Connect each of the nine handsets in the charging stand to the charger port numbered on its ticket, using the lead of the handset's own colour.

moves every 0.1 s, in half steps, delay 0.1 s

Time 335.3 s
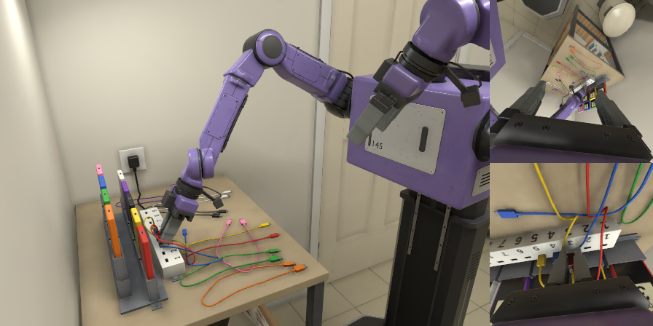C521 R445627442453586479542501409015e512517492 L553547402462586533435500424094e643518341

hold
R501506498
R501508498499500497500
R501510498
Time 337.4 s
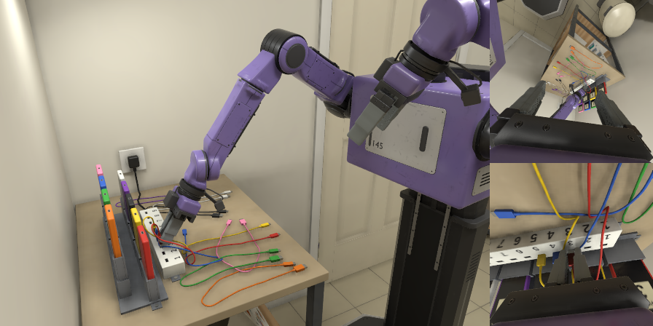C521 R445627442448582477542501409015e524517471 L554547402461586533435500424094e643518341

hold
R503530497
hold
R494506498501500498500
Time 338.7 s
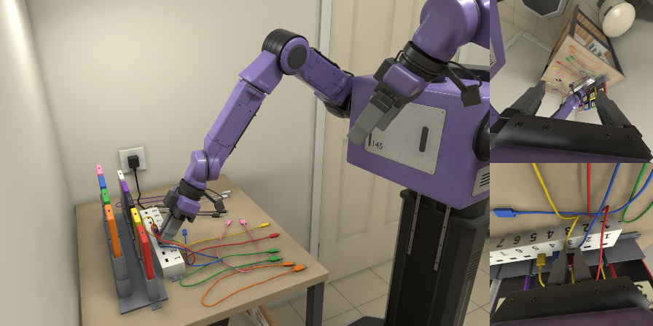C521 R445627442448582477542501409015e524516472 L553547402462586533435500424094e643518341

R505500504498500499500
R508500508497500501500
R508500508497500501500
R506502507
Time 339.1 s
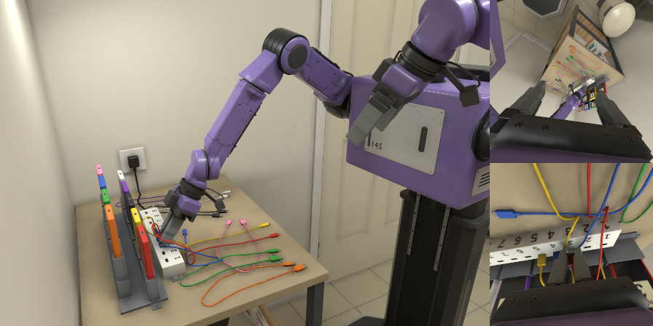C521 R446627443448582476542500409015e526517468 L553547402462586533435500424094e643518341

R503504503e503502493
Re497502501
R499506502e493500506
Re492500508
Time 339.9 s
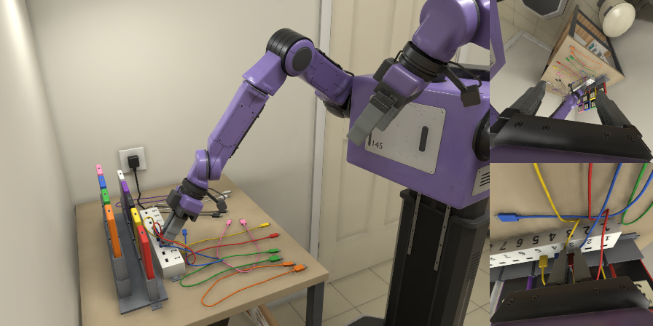C521 R446627443448581475542500409015e527517467 L553547402462586533435500424094e643518340

hold
hold
hold
hold
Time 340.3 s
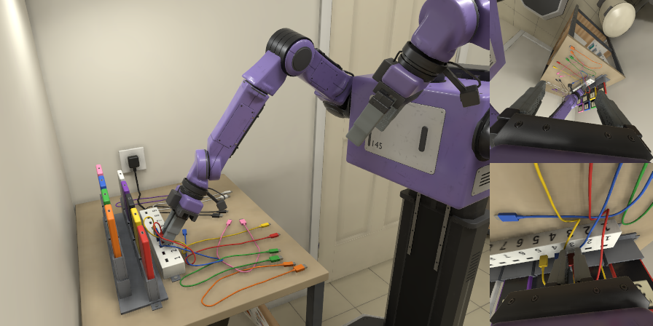C521 R446627443448582475542500409015e527517468 L553547402462586533435500424094e643518340

hold
R503502499
R503502497501502498500
R502502496
R498502495
R496504494
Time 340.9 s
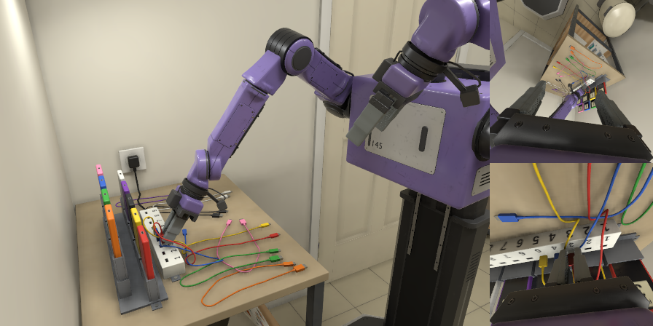C521 R446627443448582476541500409015e526516469 L553547402462586533435500424094e643518340

R493504495
hold
hold
R496506498
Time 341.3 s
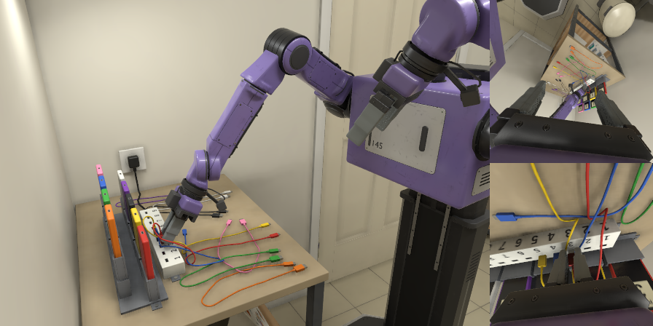C521 R446627443448582476541500409015e525516470 L553547402462586533435500424094e643518340

hold
hold
hold
R497504497500498500500
R497502497
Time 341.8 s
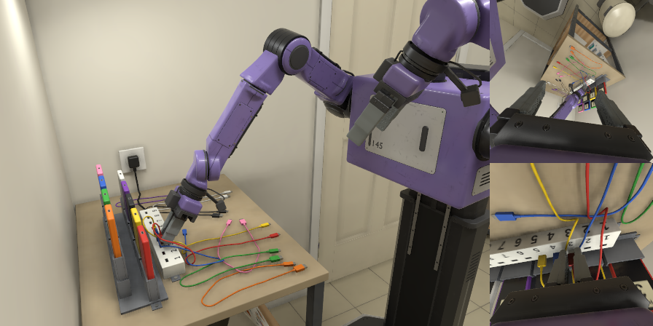C521 R446627443448582476541500409015e525517470 L553547402462586533435500424094e643518340

R496504494
R495504496
hold
hold
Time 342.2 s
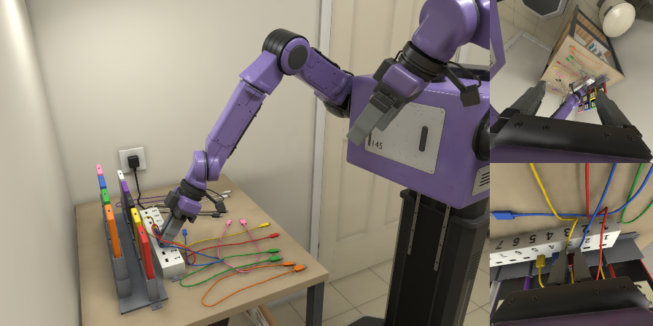C521 R445627442448582476542500409015e524517470 L553547402462586533435500424094e643518340

hold
hold
hold
hold
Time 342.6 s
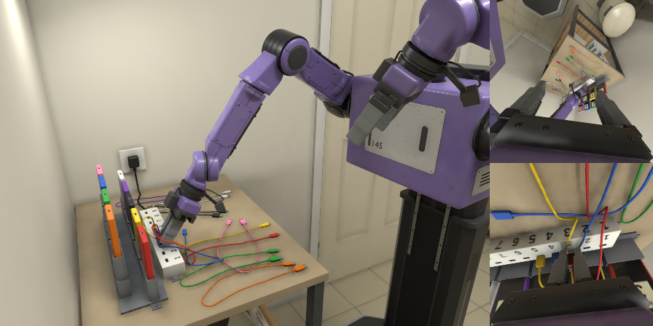C521 R445627442448582476542500409015e524517470 L553547402462586533435500424094e643518340

R500502500
R501504503
R501506503
R501512503
R501516503
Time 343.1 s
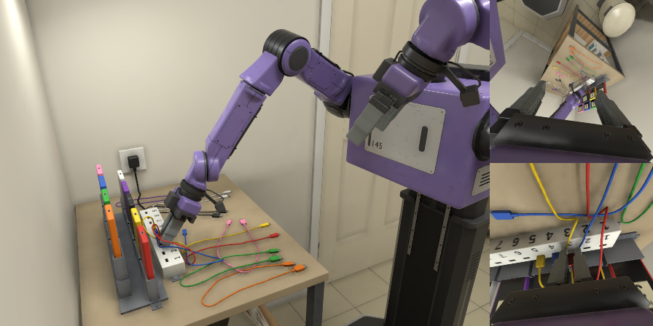C521 R445627442448582475542500409015e525517469 L553547402462586533435500424094e643518340

R501518503
R502518501
R502518501
hold
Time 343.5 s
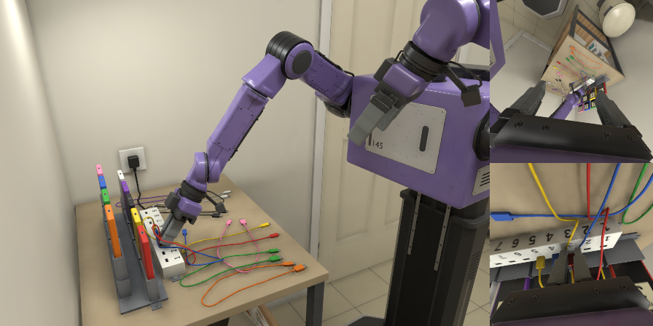C521 R445628442447581475542500409015e526519466 L553547402462586533435500424094e643518340

hold
hold
hold
R505524504507500488500
R506524502510500481500e401496658
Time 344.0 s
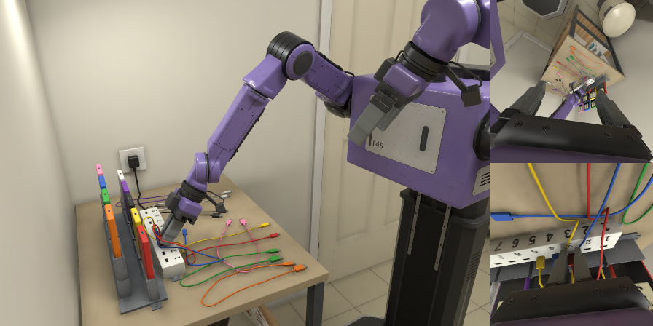C521 R445628442447581475542500409015e525518468 L553547402462586533435500424094e643518340

R506520502511500474500e383514700
R506518502510498472500e399540683
R505518504507498473500e432546630
Re461538572
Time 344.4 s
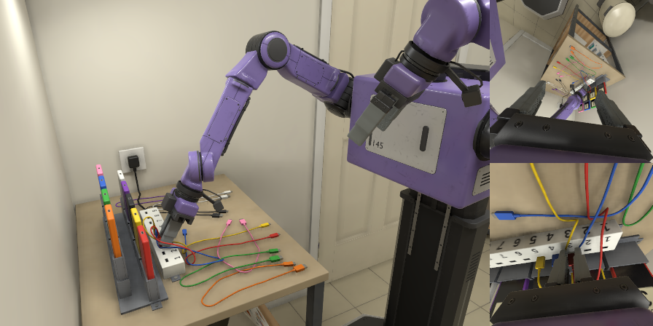C521 R445628442455587481541501409015e510520494 L553547403462586533435500424094e643518340

hold
hold
hold
hold
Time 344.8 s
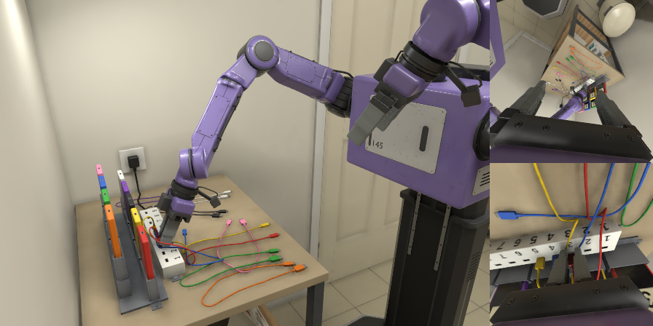C521 R445628442459589481542500409015e508522498 L553547402462586533435500424094e643518340

R507518503504500491500
R511522505509500480500
R513526505512500472500
R513530505511500474500
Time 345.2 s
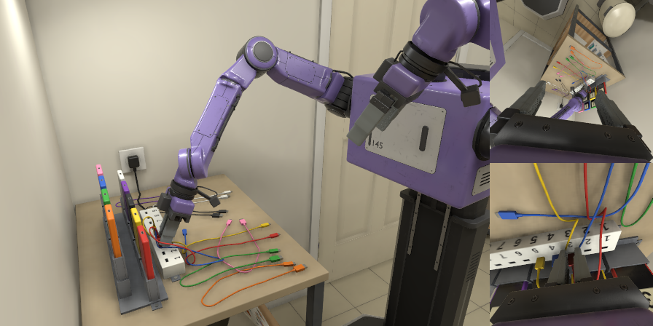C521 R445628442462591483542500409015e506524500 L553547402462586533435500424094e643518340

R510532507
R510534507
R510538507
R510540507
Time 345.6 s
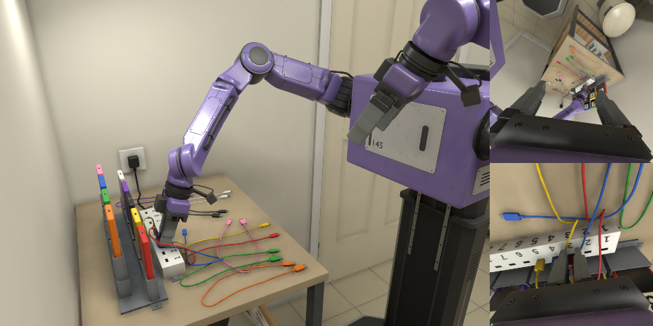C521 R445629442468593485541500409015e505527501 L554547402461586533435500424094e643518340

R510544507
R510548507
R510550507
R510554507
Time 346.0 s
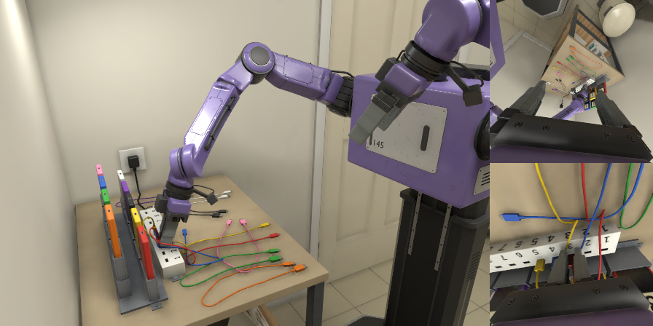C521 R445629442467593485541500409015e505527500 L554547402461586533435500424094e643518340

R510558507
R492506499501500498500
R492508499501500498500
hold
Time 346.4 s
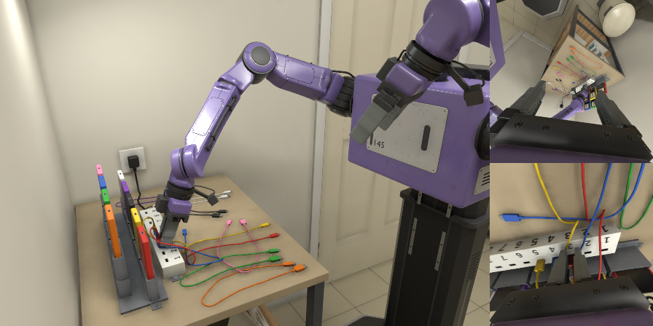C521 R445629442467593485541501409015e506526500 L554547402461586533435500424094e643518340

hold
hold
L496502498
hold
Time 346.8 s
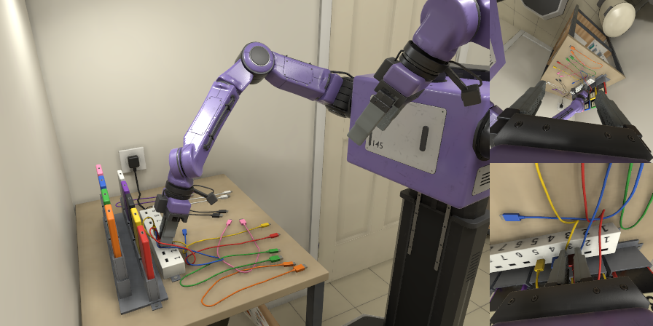C521 R445629442468594486541500409015e506526500 L553547402462586533435500424094e643518340

R492512499
R492514499
hold
hold
hold
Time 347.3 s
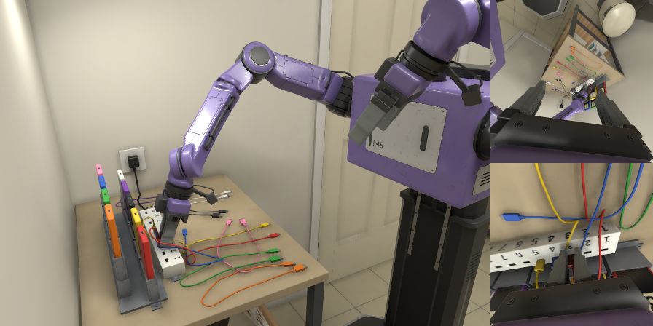C521 R445629442467593486541500409015e506526500 L554547402461586533435500424094e643518340

R492508499499500502510
R496502500499500502508
R510480507
R529460513500500500503
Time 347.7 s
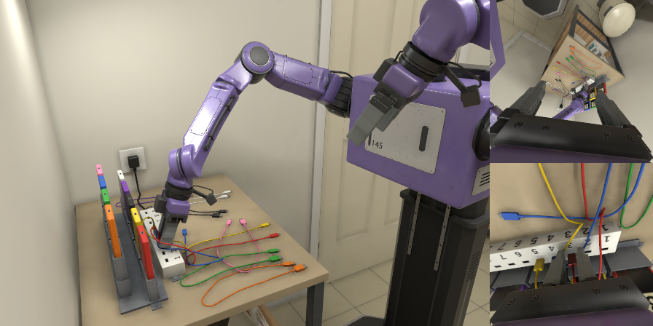C521 R445629442467593486541501409023e506525500 L553547402462586533435500424094e643518340

R554444510501500492500e521448533
R576442506505502483500e518454534
R599450496511502463500
R617460486517504444500
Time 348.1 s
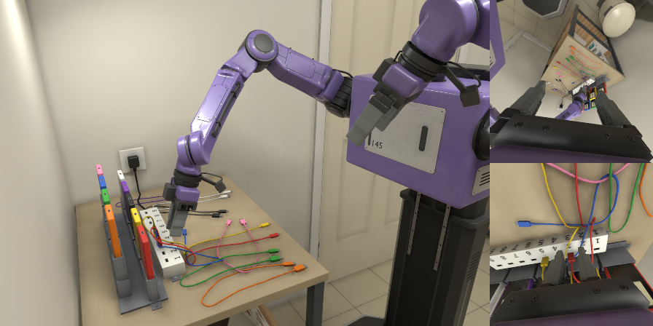C521 R456620443474596488541499409027e509517505 L553547402462586533435500424094e643518340

R633468478523504431500
R642476473523504425500
R647488471526502424500
R647504471526502422500e484552445
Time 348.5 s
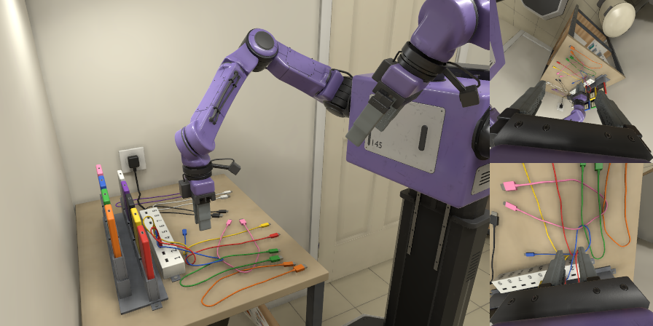C521 R477616440511599501537496407027e509519502 L553547402462586533435500424094e643518340

R644522472526504422500
R640536472526504422500
R629546477528504423500
R615550479528502423500
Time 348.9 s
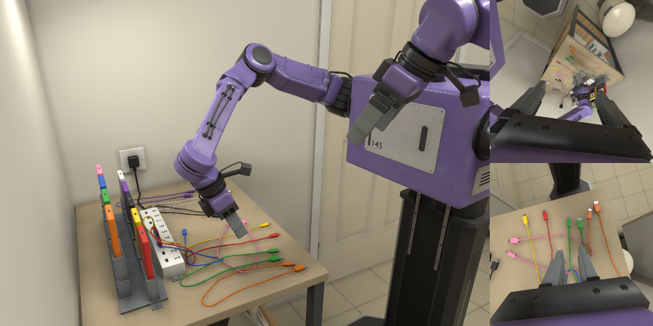C521 R500620436551585515533496406027e506530491 L553547402462586533435500424094e643518340

R592552487529502426500
R568552494527502431500
R541540500519502450500
hold
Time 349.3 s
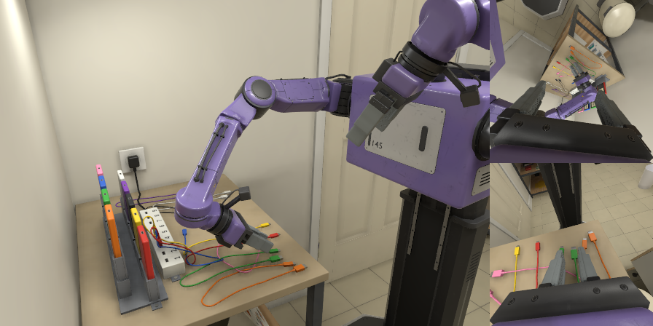C521 R512628434579556525531499405027e507551480 L553547402462586533435500424094e643518340

hold
hold
hold
hold
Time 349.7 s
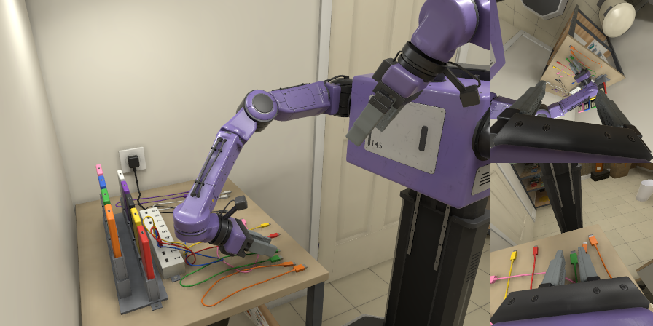C521 R513629435581552526531499405027e507554479 L553547402462586533435500424094e643518340

hold
R507510499500500504500
R515520500501500509500
R517530501501500509500
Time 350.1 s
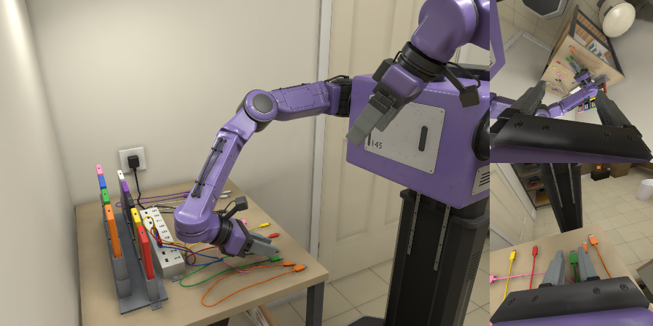C521 R514631435581553526531500405027e507554479 L553547402462586533435500424094e643518340

R513532501
R506530501
R504524502
R502516501
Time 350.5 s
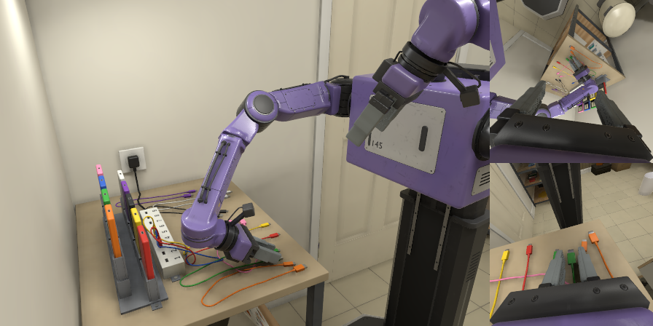C521 R516636435579555526531500405027e507555478 L553547402462586533435500424094e643518340

R502508501500500500473
hold
hold
hold
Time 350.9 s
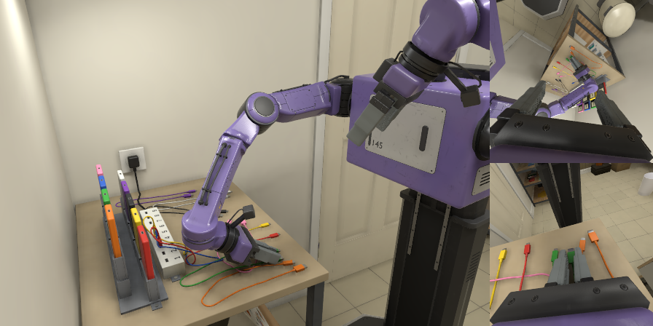C521 R516636434579555525531500405015e507556478 L553547402462586533435500424094e643518340

R499502502501500503500
R497484501e495486511
R493462501499500506500
R487442499491500520500
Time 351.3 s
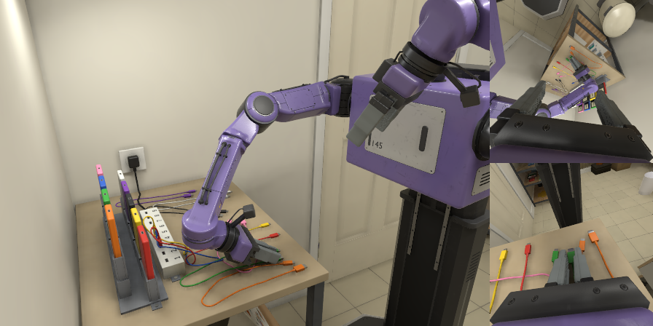C521 R515634434579556525530501405015e507554479 L553547402462586533435500424094e643518340

R478432500484498539500
R459434500476498553500
R436442501473498558500
R410454503474498561500
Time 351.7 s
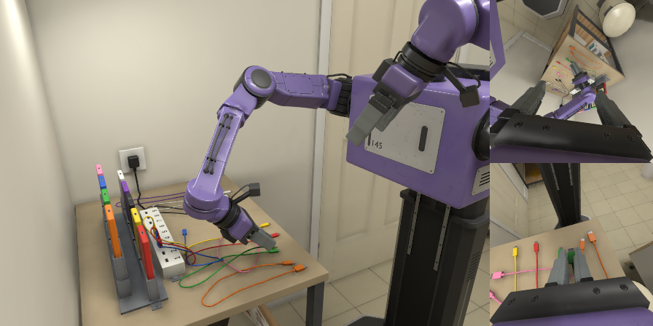C521 R510624434562576519531498405015e506535487 L553547402462586533435500424094e643518340

R389464505474496561500e510424552
R376470506476496562500e509442551
R371474506476496562500e511448550
R369476507475496563500
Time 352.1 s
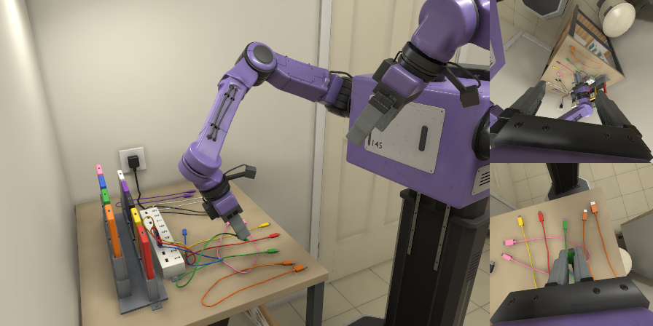C521 R491618435533594507534495406015e508524495 L553547402462586533435500424094e643518340

R369480507475496563500
R369484507475496563500
R367486507477496564500
R374494505479496565500e512476514
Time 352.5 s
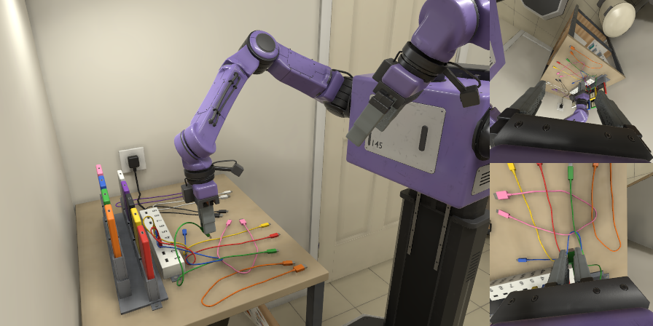C521 R470616436498600494538495408015e510518500 L553547402462586533435500424094e643518340

R383502500479498565500
R402518495479498565500
R422530489480498563500
R449540487484496548500
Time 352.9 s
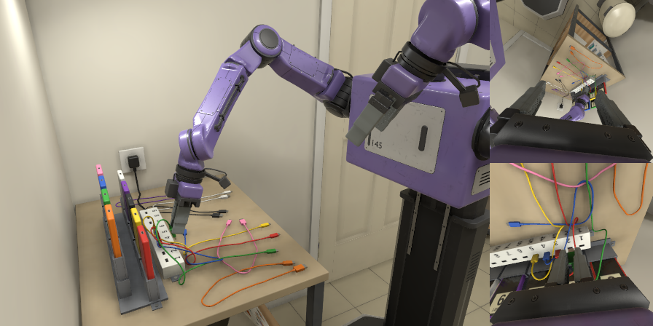C521 R452618436463591483540499408015e513514496 L553547402462586533435500424094e643518340

R472540490490496528500
R487532495495498513500
hold
hold
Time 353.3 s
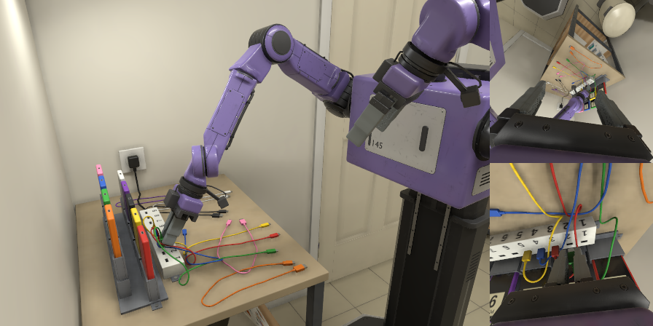C521 R449623434452585478542500409015e517514484 L553547402462586533435500424094e643518340

hold
R501502498
hold
hold
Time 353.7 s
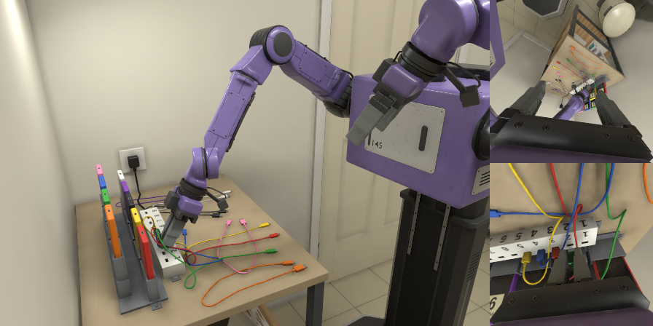C521 R448624434452585478542500409015e517514483 L553547402462586533435500424094e643518340

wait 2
R499502502
R501506503501500503500
R501510503
R501512503
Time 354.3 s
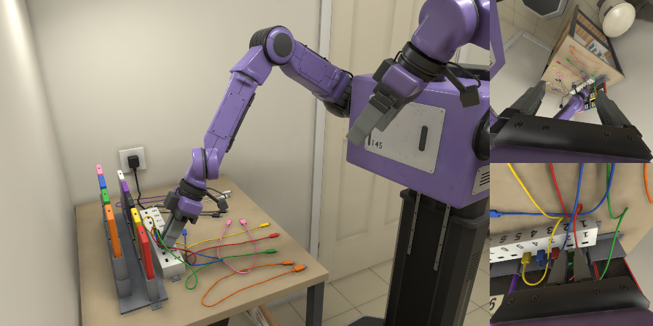C521 R448624434452585478542500409015e518515481 L553547402462586533435500424094e643518340

R500512500
R500512500
R500514500
R500516500
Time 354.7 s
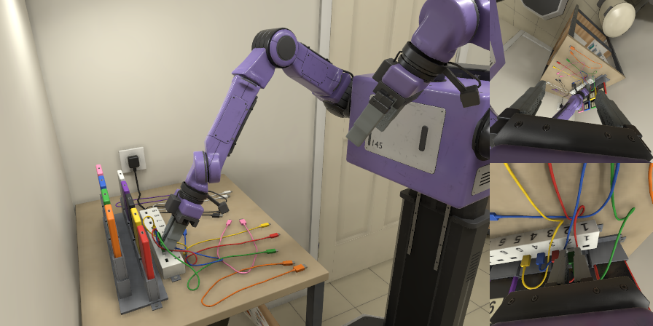C521 R449626435451585478542501409015e519515478 L553547402462586533435500424094e643518340

R500518500
R500520500
R500522500
R500522500
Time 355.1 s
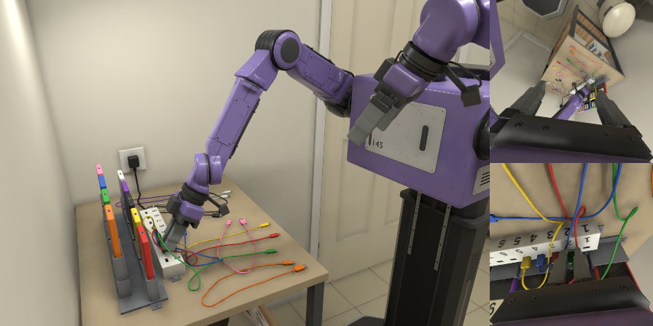C521 R449627435450584478541501409015e520516476 L553547402462586533435500424094e643518340

R500526500
R500528500
R500528500
R498504499501500498500
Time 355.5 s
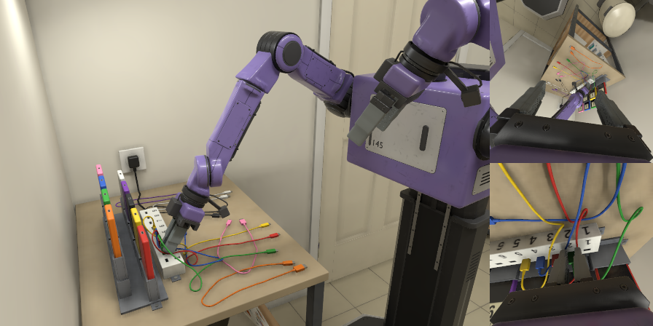C521 R449628435450584478541501409015e521517474 L553547402462586533435500424094e643518340

hold
hold
hold
L500500500
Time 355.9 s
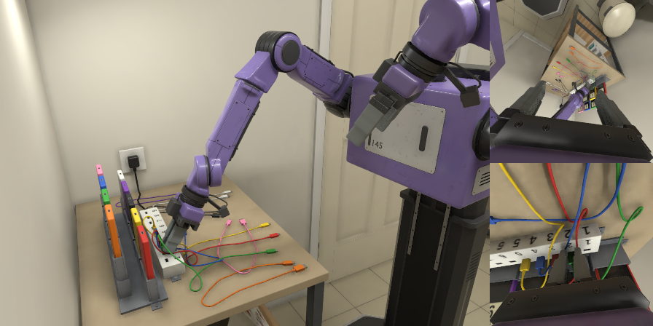C521 R449628435451584478541501409015e520517475 L553547402462586533435500424094e643518340

hold
R500504500
R500506500501498498500
R500508500
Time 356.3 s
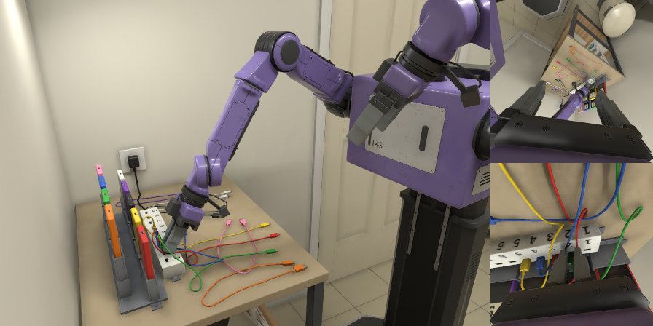C521 R449628435451584478541501409015e520517475 L553547402462586533435500424094e643518340

hold
hold
hold
R500506500501500498510
